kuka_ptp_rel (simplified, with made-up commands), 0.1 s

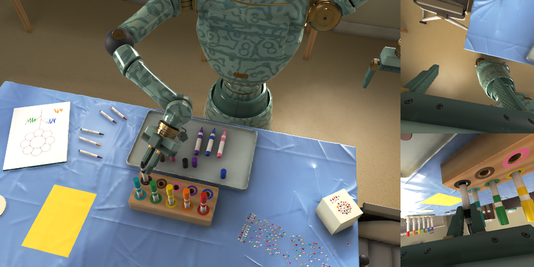R joints 99 31 -105 93 60 -94 -49, 683 -213 112, 72 -34 -60, 42 91 0, 14. L joints 26 135 -13 116 159 -91 37, 362 440 304, 0 0 -100, 0 -100 0, 110. Torso joints 228. Base. Camera 1195 73 1046, -58 -13 -80, -23 97 1

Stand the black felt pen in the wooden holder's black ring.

R: PTP_REL {A1 -0.55, A2 -0.17, A3 -0.21, A4 -0.26, A5 -0.65, A6 0.28, A7 0.32}
R: GRIP(0.0)
L: PTP_REL {A1 0.08, A2 0.01, A3 -0.04, A4 0.04, A5 0.00, A6 -0.01, A7 0.00}
